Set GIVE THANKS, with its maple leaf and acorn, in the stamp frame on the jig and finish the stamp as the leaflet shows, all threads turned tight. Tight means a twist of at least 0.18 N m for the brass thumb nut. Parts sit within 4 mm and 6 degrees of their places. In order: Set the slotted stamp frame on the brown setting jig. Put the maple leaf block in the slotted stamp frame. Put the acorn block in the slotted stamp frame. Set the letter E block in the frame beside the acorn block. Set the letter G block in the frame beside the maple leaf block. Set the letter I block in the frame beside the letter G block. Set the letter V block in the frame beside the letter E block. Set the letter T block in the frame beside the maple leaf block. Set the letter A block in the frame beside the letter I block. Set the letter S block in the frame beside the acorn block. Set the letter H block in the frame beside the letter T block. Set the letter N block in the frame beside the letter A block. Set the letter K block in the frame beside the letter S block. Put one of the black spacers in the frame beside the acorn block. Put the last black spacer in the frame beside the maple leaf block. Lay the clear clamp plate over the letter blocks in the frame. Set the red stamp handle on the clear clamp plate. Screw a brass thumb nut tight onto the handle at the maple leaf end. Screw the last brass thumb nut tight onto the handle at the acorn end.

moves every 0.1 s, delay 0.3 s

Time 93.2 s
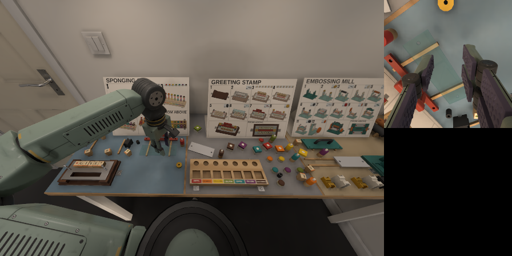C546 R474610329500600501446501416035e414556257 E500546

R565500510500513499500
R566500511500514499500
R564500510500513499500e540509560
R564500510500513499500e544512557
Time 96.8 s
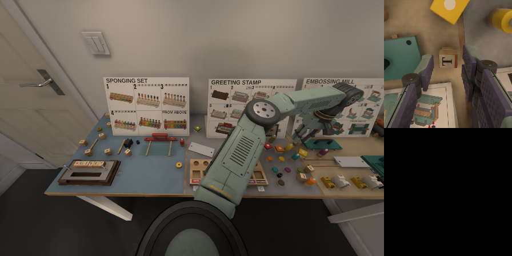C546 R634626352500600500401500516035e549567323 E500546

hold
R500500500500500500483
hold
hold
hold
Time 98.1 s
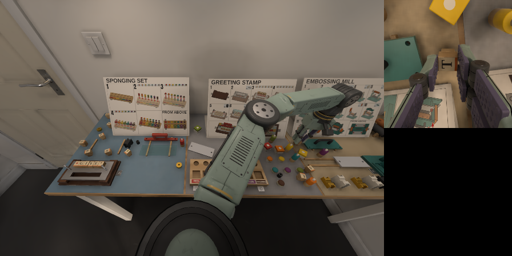C546 R634624352500600500401500516023e549567322 E500546

R450479492499489500500
R439492490499487500500
R436498489499487501500
R436500489498488501500
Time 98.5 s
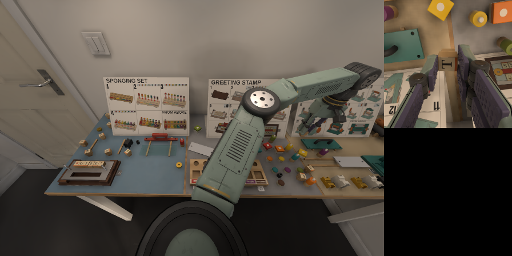C546 R628607351500600501401500512023e542558324 E500546

R436500489498488501500e434488504
R435501489498487501500
R436500489499487501500
R436501489499488501500e438505495
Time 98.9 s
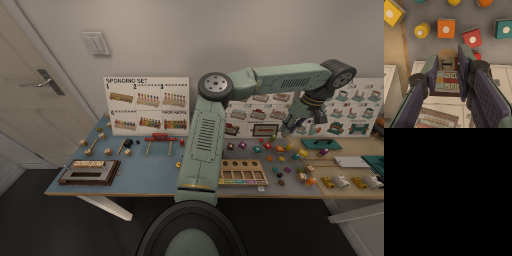C546 R602604346501600501400501494023e512552332 E500546

R436501489499488501500e438513493
R436501489498487501500
R435500489499487501500
R436500489499487500500
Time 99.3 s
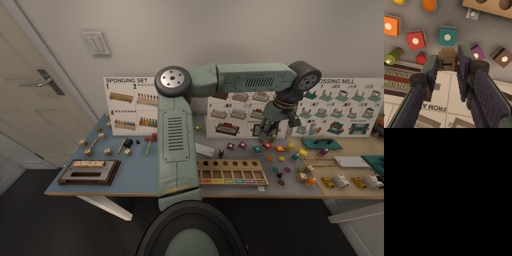C546 R575604341501600501403501476023e485549331 E500546

R435500489499487500500
R435501490499487501500
R438501490499488501500
R437500489499488501500e449503451
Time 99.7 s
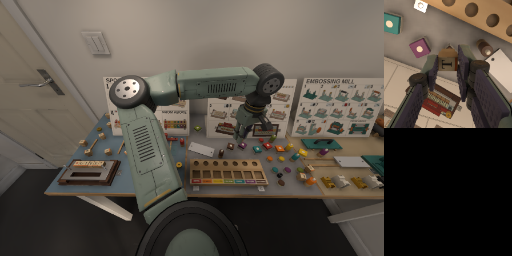C546 R548604337501600501409501459023e458551322 E500546

R435500489499488500500e452500443
R435500489499487500500
R435500489499487500500
R435500489499487501500
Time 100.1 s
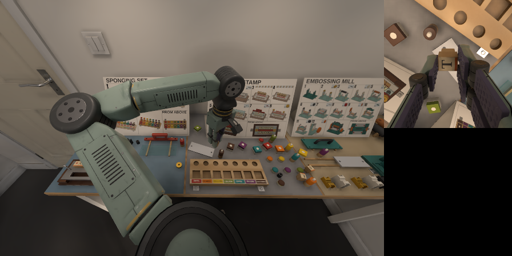C546 R521604332500600501418501443023e435553304 E500546

R435501489499488501500
R435500490500487501500e479509436
R436500490500487501500e486504437
R435500489500487501500e495492437
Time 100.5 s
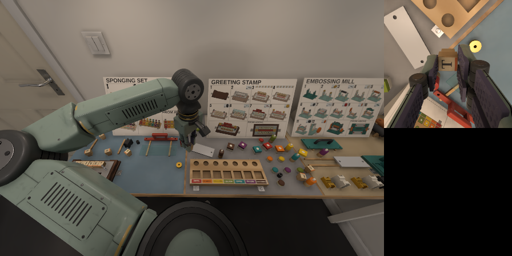C546 R494604327501600500430501429023e419557278 E500546

R436500490499488500500e499492442
R435500490500488500500e501500450
R436500489500488501500e501508459
R436500489500487501500e506495462
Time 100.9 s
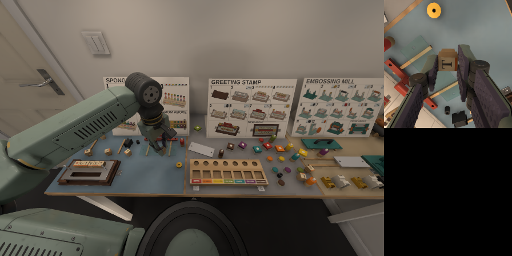C546 R467605322501600500444500417023e413559252 E500546

R436500490500487501500e509487467
R436500490500488501500
R435501489500488501500
R437501490500488501500
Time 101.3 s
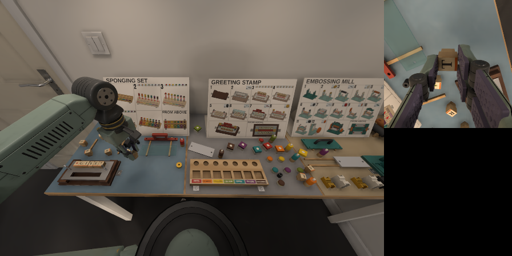C546 R440605317501600500460500408023e414559232 E500546

R436500490500487501500
R436500490500487501500
R437502489500488501500
R443510491500489501500
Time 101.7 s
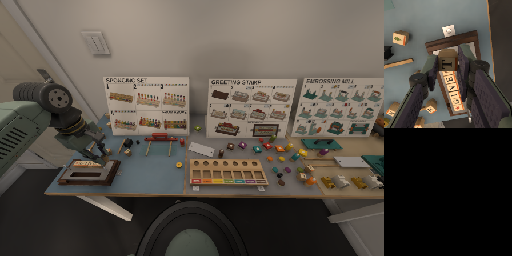C546 R413604313501600500477500403023e416559224 E500546

R453519493500491501500
R471526496500494501500
R488528499
R498519501
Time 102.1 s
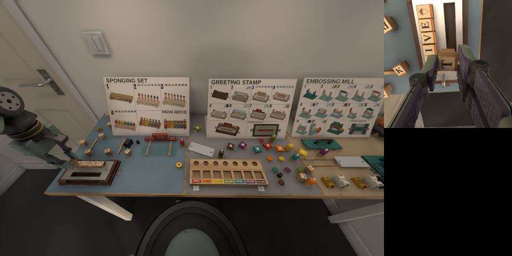C546 R387606308501600500494500400023e415561224 E500546

hold
hold
hold
R500502501
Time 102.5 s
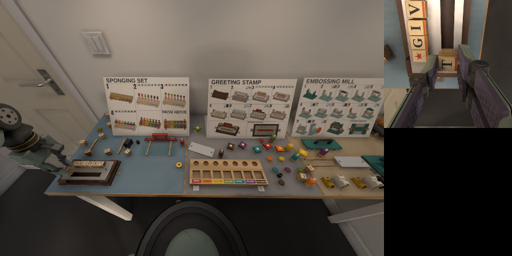C546 R379615307500600500500500400023e414566224 E500546

R500504501
R500505500
R500505500
R500505500
R500505500
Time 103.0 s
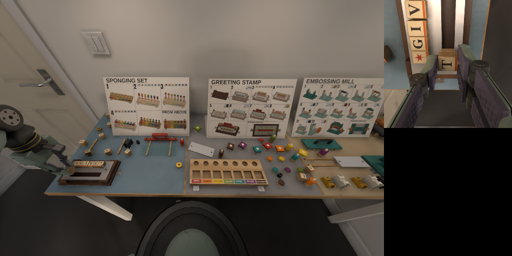C546 R379616307500600500500500400023e414566225 E500546

R500505500
R500505500
R500505500
R499505500
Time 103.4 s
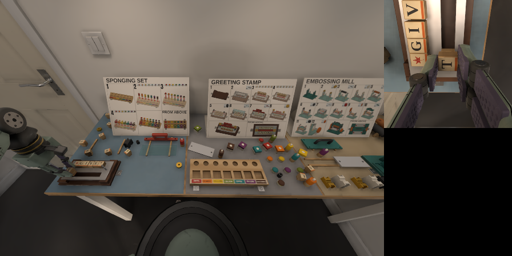C546 R379619307500600500500500400023e414567224 E500546

R499504500
R499504500
R499504500
R500504500
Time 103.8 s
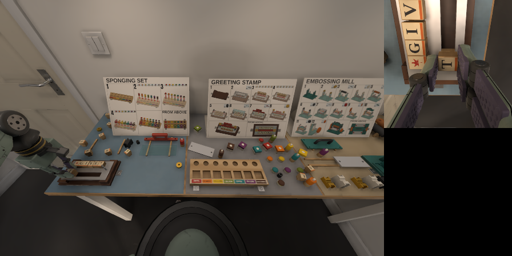C546 R379621307500600500500500400023e414568224 E500546

R500503500
hold
hold
hold
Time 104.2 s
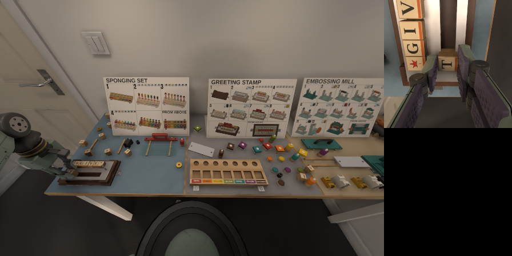C546 R379622307500600500500500400023e414569224 E500546

R500501500500500500510
R500501500500500500504
R500498500
R500487500
R500475500
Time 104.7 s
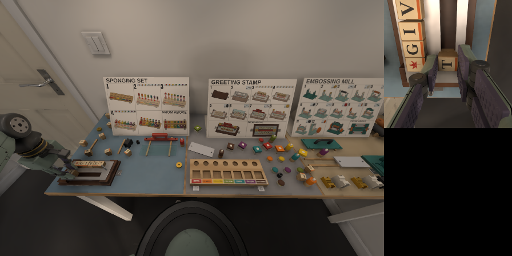C546 R379623307500600500500500400026e414569224 E500546

R500470500
R500472500
R500484500
hold
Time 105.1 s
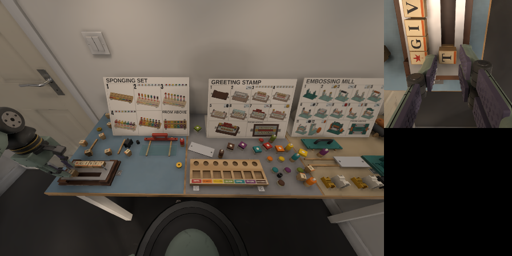C546 R379616307500600500500500400027e414567224 E500546

hold
hold
hold
hold
B500504500
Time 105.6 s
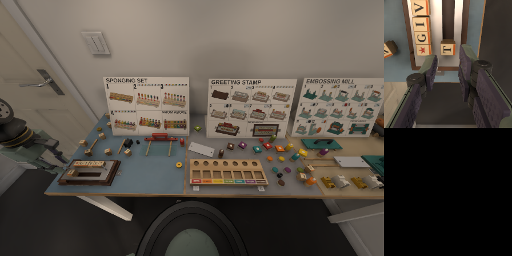C546 R379610307500600500500500400027e414563225 E500546

B499510500
B498517500
B498524500
B497530500
B497534500
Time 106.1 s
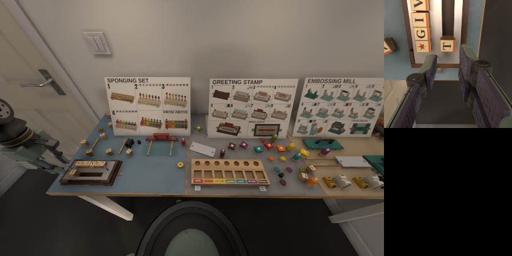C546 R379610307500600500500500400027e415563225 E500546

B496537500
B496540500
B496542500
B496542500
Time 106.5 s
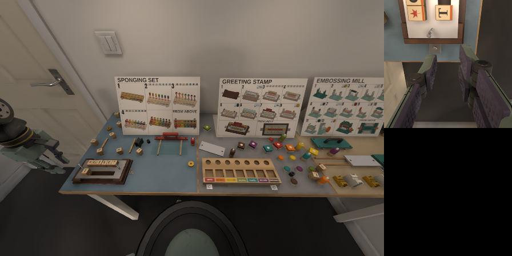C546 R379610307500600500500500400027e416563225 E500546

B497539500
B497536500
B497532500
B497527500
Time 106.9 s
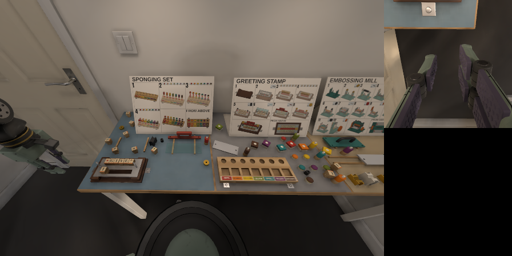C546 R379610307500600500500500400027e415563225 E500546

B498522500
B499515500
B499508500
hold
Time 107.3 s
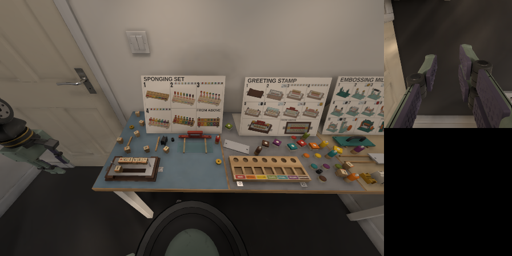C546 R379610307501600500500500400027e416563226 E500546

hold
hold
hold
hold
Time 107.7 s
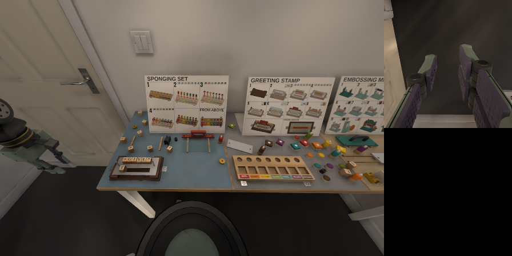C546 R379610307500600500500500400027e414563225 E500546

hold
R506500510500495499508
R513500522501490498500
R521500535501484497500
R526500542501480496500
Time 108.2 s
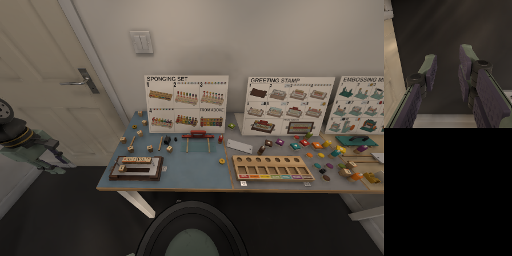C546 R379610307500600500500500400027e414563225 E500546

R530500548501477495500
R532500551501476495500
R532500551501476495500
R532499551501476494500
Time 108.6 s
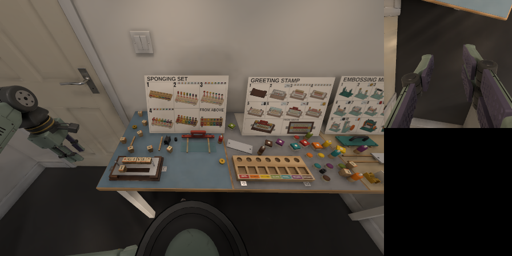C546 R388610323505600502525501403035e413563234 E500546

R531500550500476494500
R531500551499475494500
R532500552499475494500
R532499551499476494500
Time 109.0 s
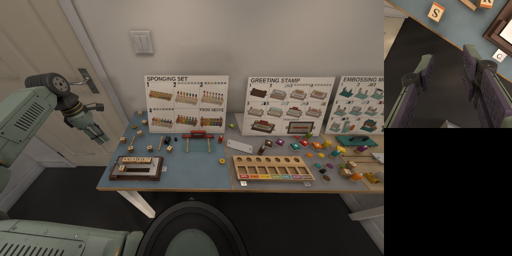C546 R402610344512599505557497418035e412562251 E500546

R532499551499476494500
R530501549499477494500
R526506542498480494500
R521513531499485495500
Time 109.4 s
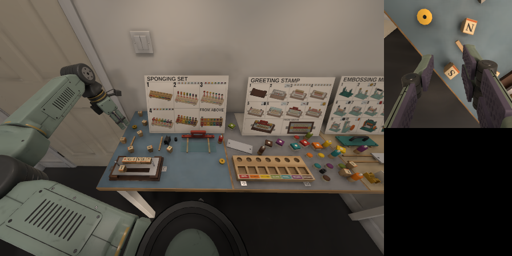C546 R415610366519598508582489444035e415562270 E500546

R515520519500492498500
R509522509
R505515503
R501506501
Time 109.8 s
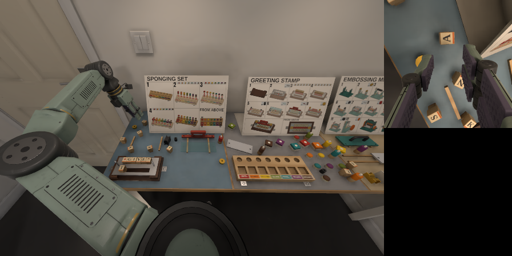C546 R426613382524597511592481467035e420563285 E500546

hold
hold
R502505503
R503511506
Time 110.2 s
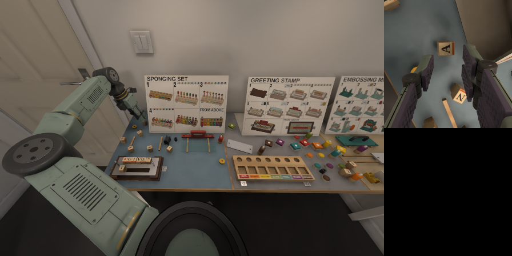C546 R427619384523597511593482468035e420566287 E500546

R503514506
R502512504500499500500
R503511502
R503511501
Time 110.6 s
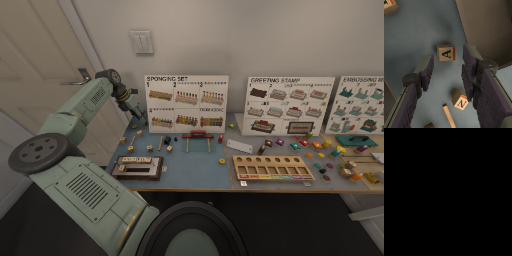C546 R428621385523597512593482467035e421568288 E500546

R502508501
hold
hold
hold
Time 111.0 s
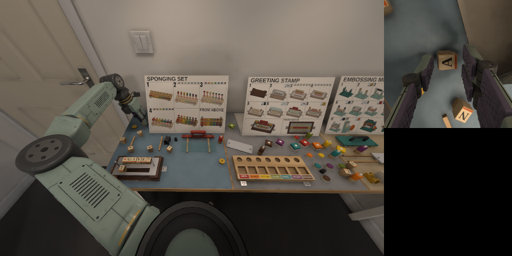C546 R429627386523597512593481468035e421570289 E500546

R500500500500500500483
hold
hold
hold
hold
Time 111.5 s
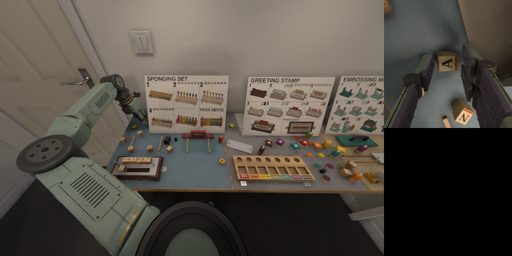C546 R429627386523597512593481468031e421570289 E500546

hold
R498493499
R495481497
R492467495
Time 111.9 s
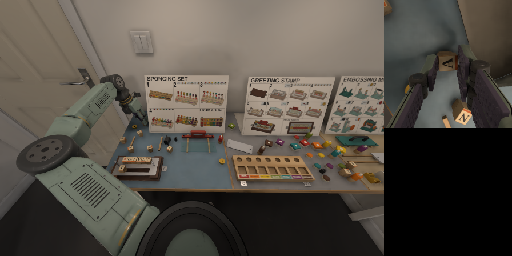C546 R429627386523597512593481468024e421570289 E500546

R490457492
R491458487500503500500
R495469481500507501500
R500481472499513502500
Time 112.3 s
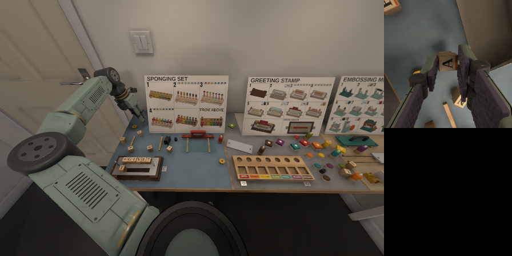C546 R427617385523597512593482468024e421567288 E500546

R503489461499521502500
R506495451499527502500
R508499444499531502500
R510500439498533501500
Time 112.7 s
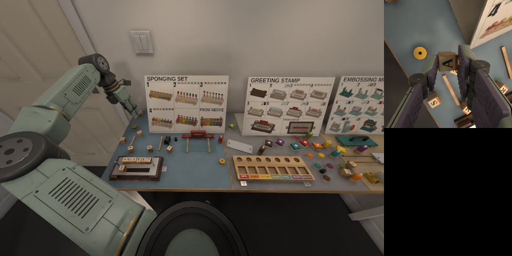C546 R425605375522597509588484455024e419560282 E500546

R510501438498532500500
R510501439498532499500
R510500440497532498500e498491458
R510501442497532498500e501488460
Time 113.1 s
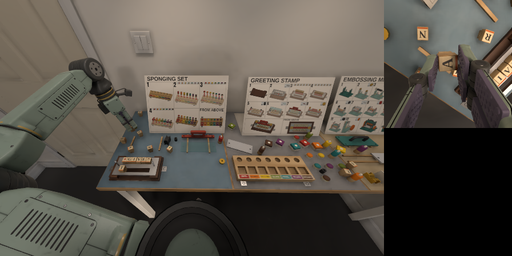C546 R429604351520598498560486421024e414559265 E500546

R509502446497529497500e503489462
R509508454498524496500e504492467
R508515467498516497500e503497475
R507522478498509498500e500507484
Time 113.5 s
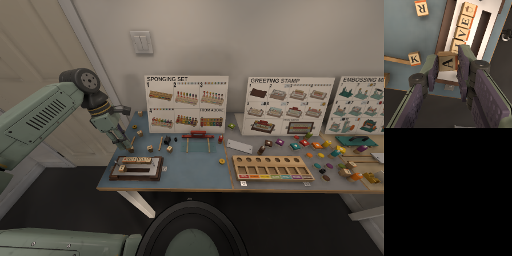C546 R433605329519598489525484404024e413558247 E500546

R506526487499504499500
R505521493
R503510497
hold
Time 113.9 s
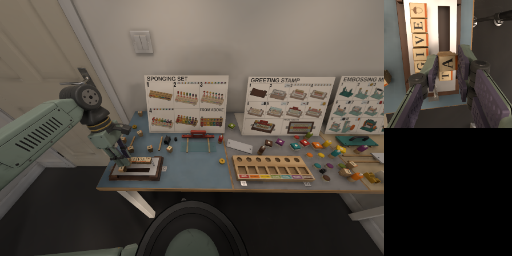C546 R436611313518596481498481402024e414557236 E500546

hold
hold
R499501501500501500500
hold
R499503501
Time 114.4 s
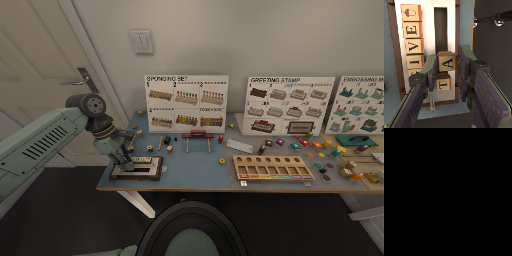C546 R437615312519596481498481402024e413560234 E500546

R499504501
R500505501
R500505500
R500505500
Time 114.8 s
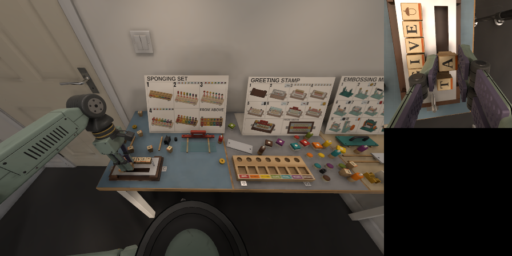C546 R437616312518596481497481402024e413560234 E500546

R500505500
R500505500
R500505500
R500505500
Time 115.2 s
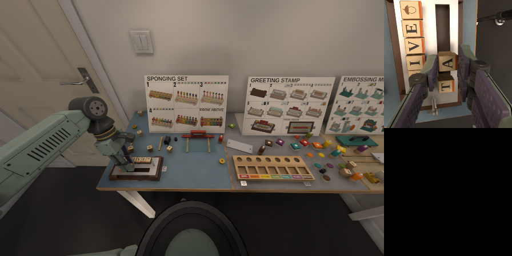C546 R437618313518596481497481402024e413561235 E500546

R500505500
R500504500
R500504500
R500504500
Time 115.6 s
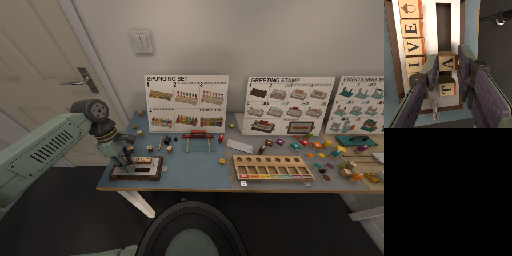C546 R437621313518596481497481402024e413562235 E500546

R500504500
hold
hold
R501501500
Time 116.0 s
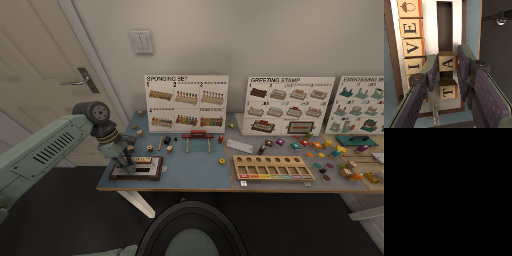C546 R437622313518596481497481402024e413563235 E500546

R502501500
hold
hold
hold
R500501500500500499510
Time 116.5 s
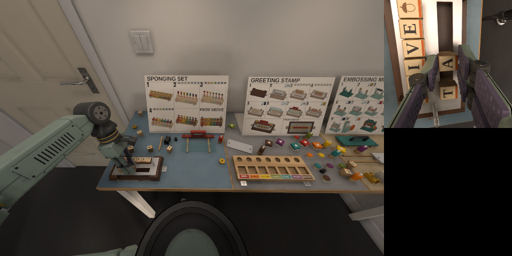C546 R437622313518597481497481402024e413563235 E500546

R500501500500500499504
hold
hold
R499493501
R497480504
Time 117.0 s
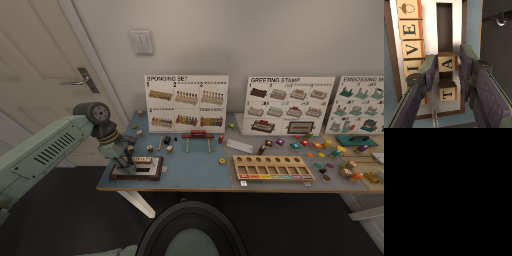C546 R437623313519596481497481402028e412563235 E500546

R493472508499498501507
R490473512499495502500
R488481517499486504500
R485488523499474508500
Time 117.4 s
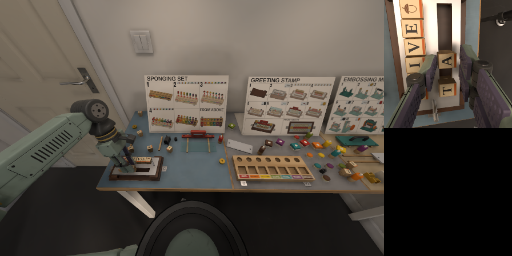C546 R437619313519596481497482402028e413562235 E500546

R482495529499464510500
R477498535499455512500
R475500538500451512500e504486524
R475501539501451511500e501497525
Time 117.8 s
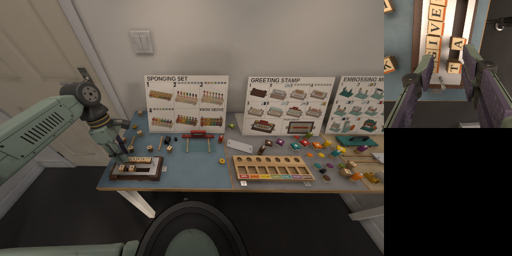C546 R432610320517597483519480404035e414555241 E500546

R475501540502450510500e502498526
R476501539503451509500e502501525
R478502534504456508500e500507521
R483507526504464506500e499508515
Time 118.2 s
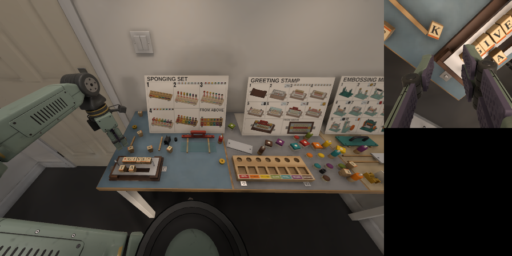C546 R421610336509599491578487439035e415550251 E500546

R490514516503477504500
R494522509502489502500
R497521504
R499511501
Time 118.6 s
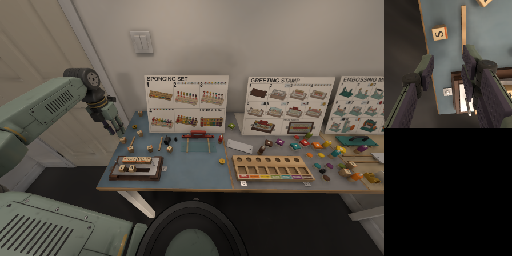C546 R413610349503600498600497491035e416552260 E500546

hold
hold
R500500500
R500504502
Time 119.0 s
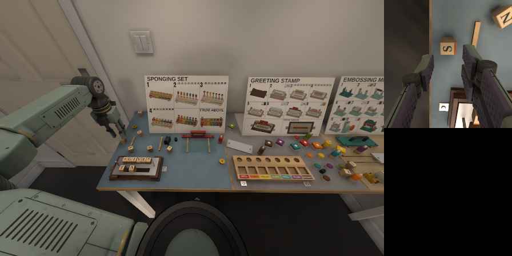C546 R411618352500600500600500506035e415555262 E500546

R500510504
R500514504
R500514503
R500513502
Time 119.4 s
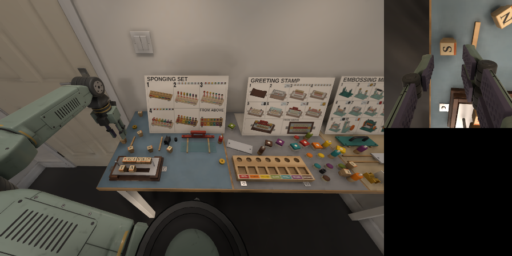C546 R411619353500600500600500506035e415555262 E500546

R500512501
R500510500
R500505500500499500500
hold
